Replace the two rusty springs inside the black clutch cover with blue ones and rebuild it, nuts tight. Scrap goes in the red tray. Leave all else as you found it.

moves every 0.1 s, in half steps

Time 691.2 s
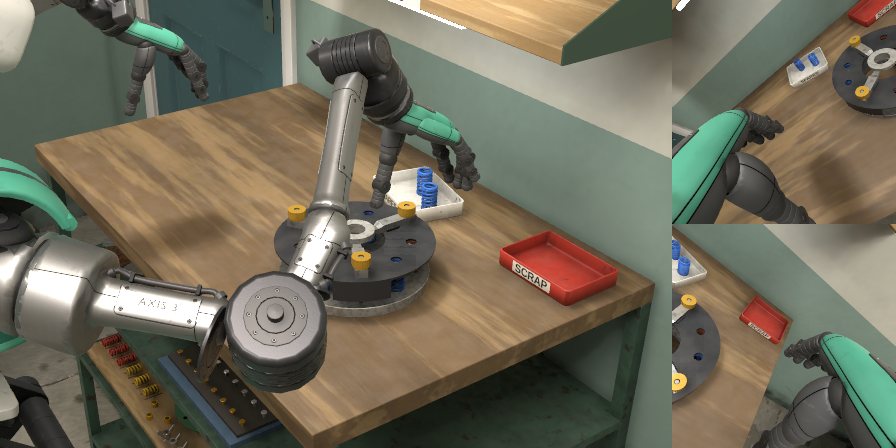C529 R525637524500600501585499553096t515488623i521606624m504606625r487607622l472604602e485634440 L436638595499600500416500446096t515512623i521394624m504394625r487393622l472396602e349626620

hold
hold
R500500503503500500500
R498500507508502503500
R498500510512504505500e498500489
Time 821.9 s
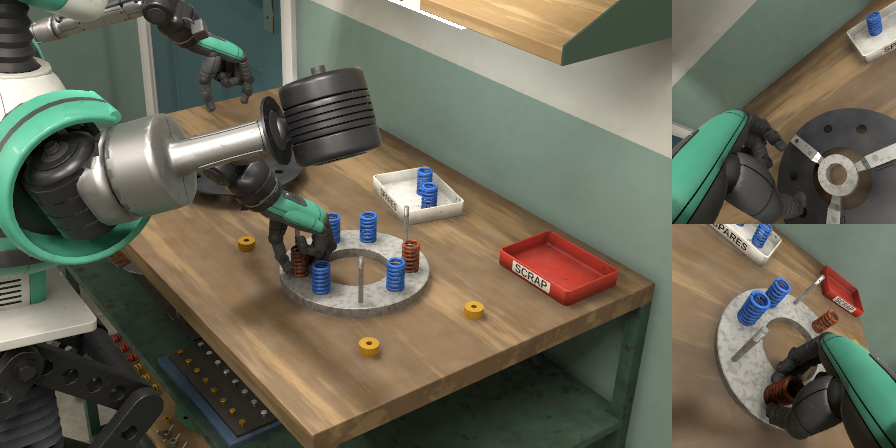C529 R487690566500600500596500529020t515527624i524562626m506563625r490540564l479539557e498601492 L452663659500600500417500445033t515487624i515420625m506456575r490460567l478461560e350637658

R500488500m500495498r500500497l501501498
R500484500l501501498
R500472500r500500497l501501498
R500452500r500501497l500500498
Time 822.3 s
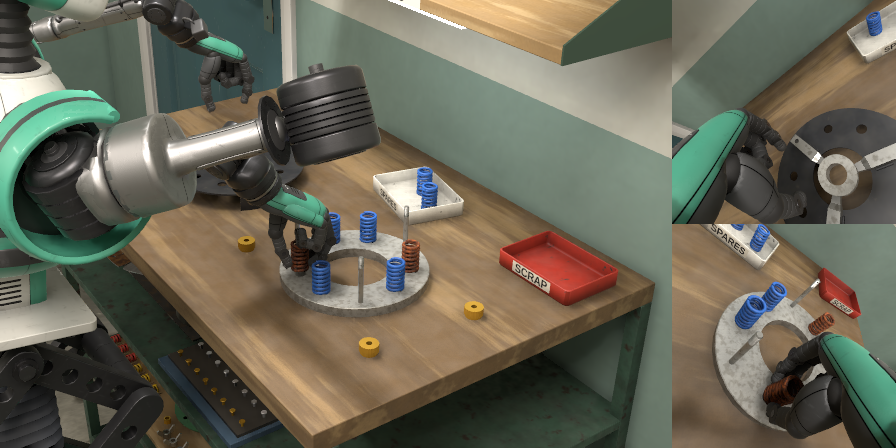C529 R487687566500600500596500530020t515527624i524562626m507563625r490540561l479540555e498600490 L452663659500600500417500445033t515487624i515420625m506456575r490460567l478461560e350637658

R506428500e485466468
R514408501500498500500t501512497i498493498m499494498r500501497l500500498e480462453
R544414502500496500500t502513496i498492497l500501498e481476442
R585442500500494500500t502515496i498491497m499493497r500501498e487500437
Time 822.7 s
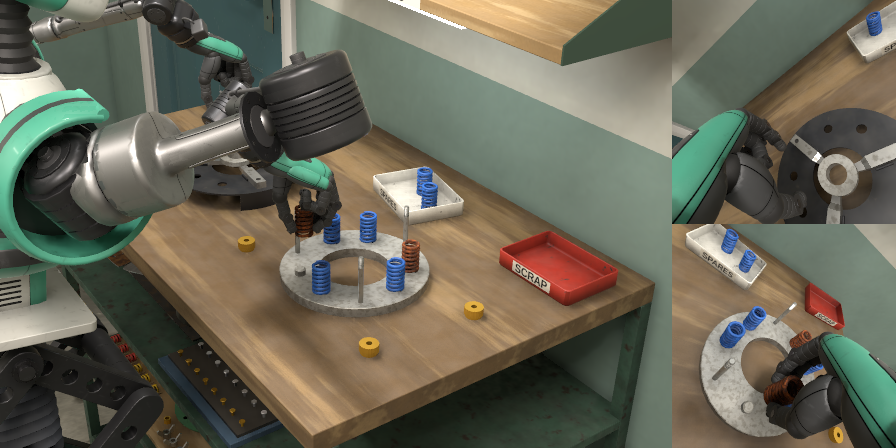C529 R490671566500600500595500531020t515527624i524562626m506563625r490541557l478541552e494594482 L452663659500600500417500445033t515487624i515420625m506456575r490460567l478461560e350638658

R619472500501492502500l500501498e492518446
R632490499501492502500r500502499
R635498499500492500500e506540471
R635502499499494498500
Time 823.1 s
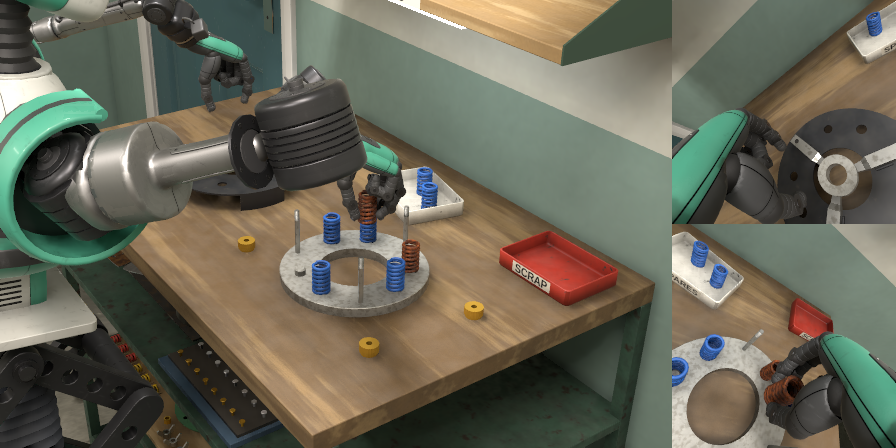C529 R515667566499600500593501536019t516527624i524561626m505562625r490542556l478542551e494599473 L452663659500600501417500445033t515487624i515420625m506456575r490460567l478461560e350638658

R635502499499494498500
R635502502502494499500
R636502501502492499500
R636502501502492499500e511508530
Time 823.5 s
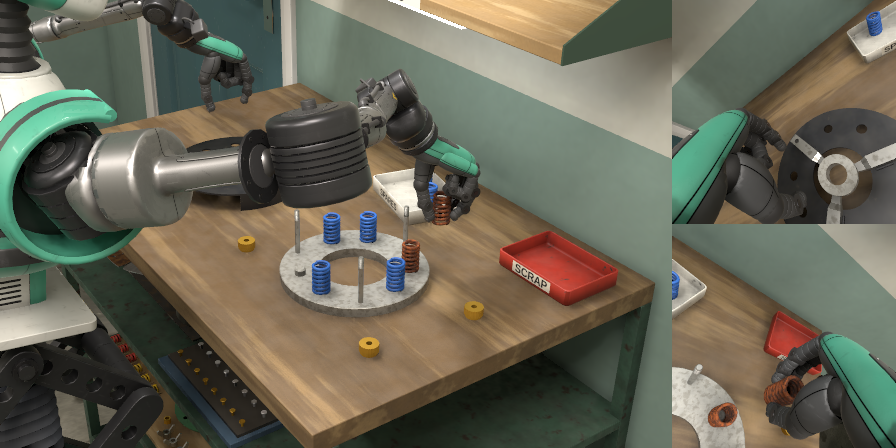C529 R543667565499600500592501540019t516527624i524561626m505562625r490543556l478542551e496604474 L452663659500600500417500445033t515487624i515420625m506456575r490460567l478461560e350637658

R636500501502492499500
R635500502500494497500
R632504502500494497500
R627512503500492497500
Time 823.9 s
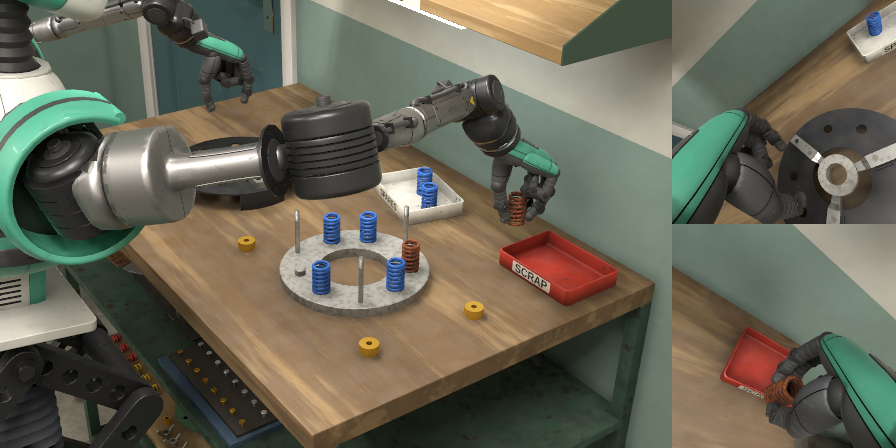C529 R570667565499600500589501545019t516527624i524561626m505562625r490543556l478542551e499607485 L452663659500600501417500445033t515487624i515420625m506456575r490460567l478461560e350637658

R612530503502492499500
R582556503502494499500t500515496
R548572503500496497500
R521572503
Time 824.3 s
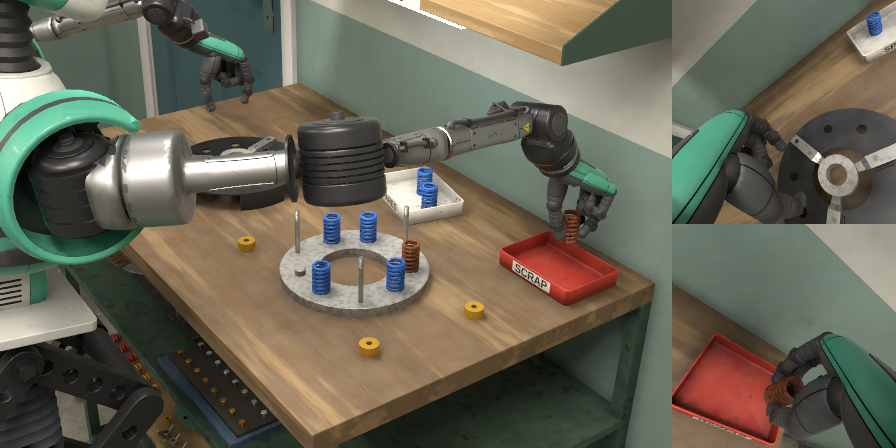C529 R588676564499600500587501548019t515527624i524561626m505562625r490543556l478542551e501618499 L452663659500600500417500445033t515487624i515420625m506456575r490460567l478461560e350637658

R505554503502498499500
R500528503500498500500
R498508501
hold
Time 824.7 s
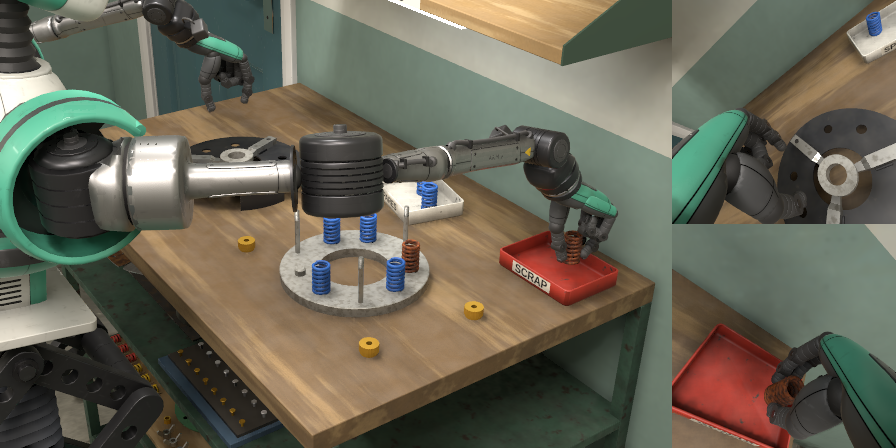C529 R588683565500600500587500550019t515527624i524561626m505562625r490543556l478542551e501622502 L452663659500600500417500445033t515487624i515420625m506456575r490460567l478461560e350637658

hold
hold
hold
R503502503
R507508505
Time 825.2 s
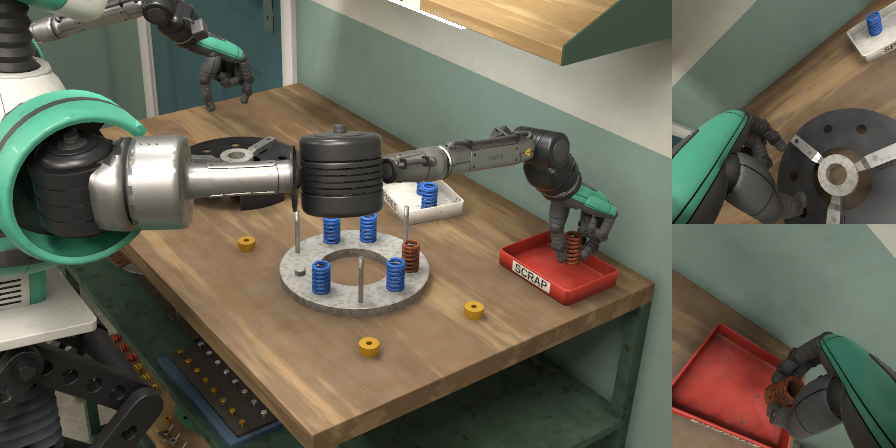C529 R589684565500600500587500549019t515527624i524561626m505562625r490543556l478542551e501623502 L452663659500600500417500445033t515487624i515420625m506456575r490460567l478461560e350637658

R508516506
R510522505
R505526503
R503528500
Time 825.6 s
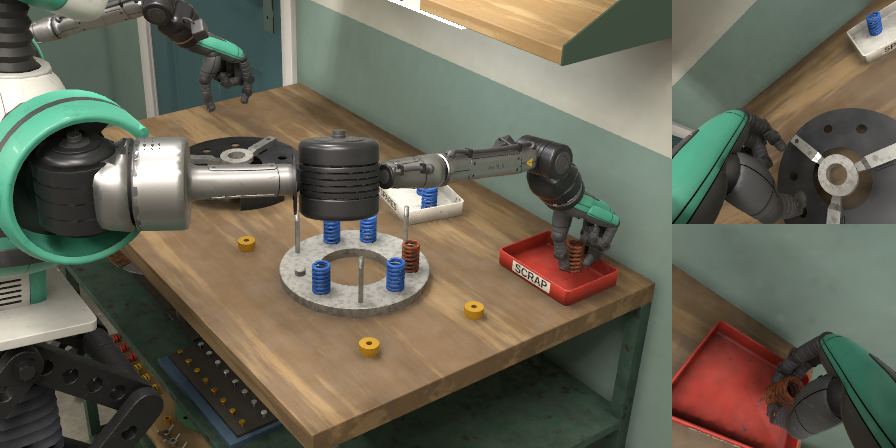C529 R590689566499600500587501549019t515527624i524561626m505562625r490543556l478542551e501626507 L452663659500600500417500445033t515487624i515420625m506456575r490460567l478461560e350637658

R500524500
R500518500
R500514500
R500510500
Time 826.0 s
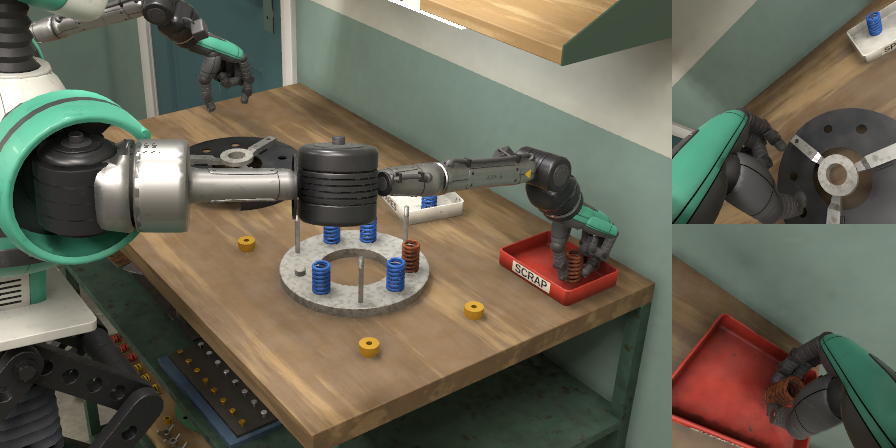C529 R590693566500600500587500549019t515527624i524561626m505562625r490543556l478542551e500629508 L452663659500600500417500445033t515487624i515420625m506456575r490460567l478461560e350637658

R500506500
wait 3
R500502500t501507499i499496499m500497499
R500500500t500501500i500500501m500500501
R500498500t500499500i500501500m500501500
R500496500t500499500i500502500m500502500
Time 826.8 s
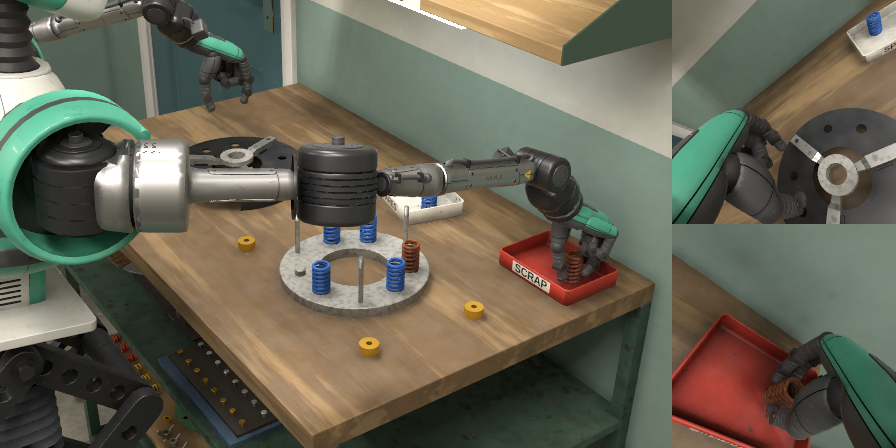C529 R590693566500600500587500549022t514525625i524562626m505564625r490543556l478542551e500629508 L452663659500600500417500445033t515487624i515420625m506456575r490460567l478461560e350637658

R500490500t500498499i500502499m500502499e502488496
R500480500t500498500i500503500m500503500e502482493
R500458500t500493500i500511500m500509500r500500503l500499503e502472490
R497438503t501488500i500516500m500514500r500499504
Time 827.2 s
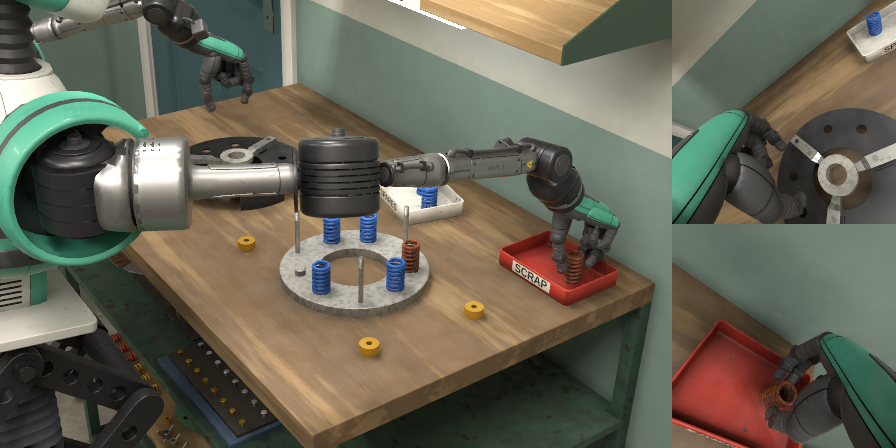C529 R591687566500600500587500549034t514521624i524570626m505570625r490542558l478541552e501626507 L452663659500600500417500445033t515487624i515420625m506456575r490460567l478461560e350638658

R485424516m501513500r500498507l501498506
R468426536500498500500t500494500l500499503
R443448568502496499500r499500503
R424476590502496499500r500500502l500500502
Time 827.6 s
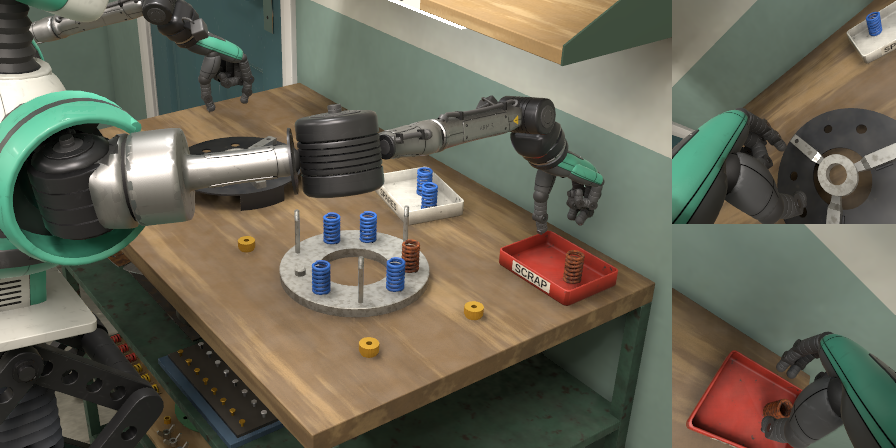C529 R582675576501600501586499551052t515513624i524580626m506580625r490541563l478540556e501617504 L452663659500600500417500445033t515487624i515420625m506456575r490460567l478461560e350638658

R412496603500496500500r500500502e492470528
R411498604500496500500
R410498607500496500500r500500502l501500502
R411498604502496499500
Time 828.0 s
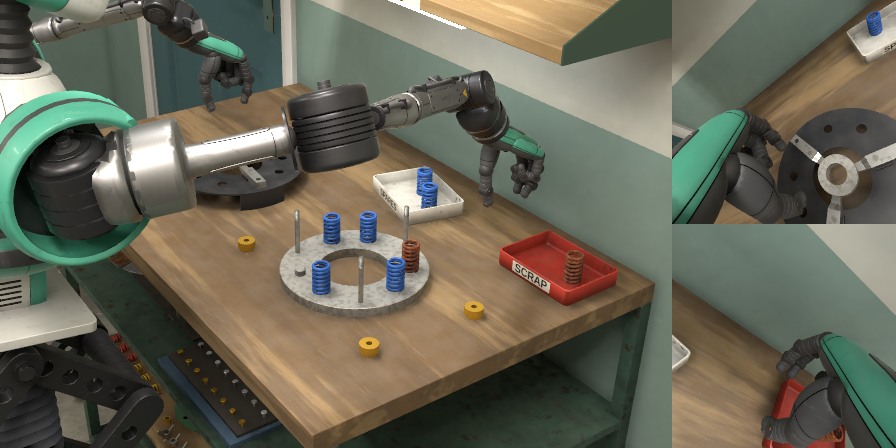C529 R565674597501600501585499553052t515513624i524580626m506580625r490541566l479539559e499613511 L452663659500600500417500445033t515487624i515420625m506456575r490460567l478461560e350638658

R412498606502496499500e480490565
R414500602502496499500e476492566
R421500595500496500500e471498568
R431504582500496500500r500499500e473504563
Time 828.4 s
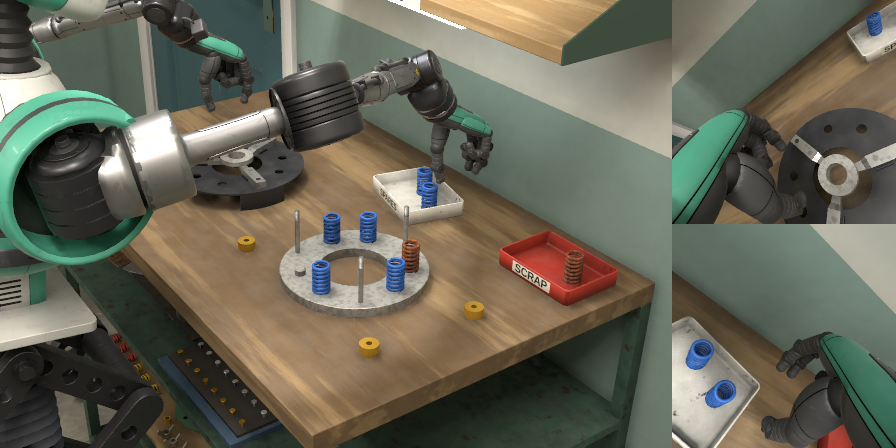C529 R549675617501600501583498555052t515513624i524580626m506580625r490541566l479539559e495611524 L452663659500600500417500445033t515487624i515420625m506456575r490460567l478461560e350638658

R451516559
R469526535
R488522513
R498508504502500499500
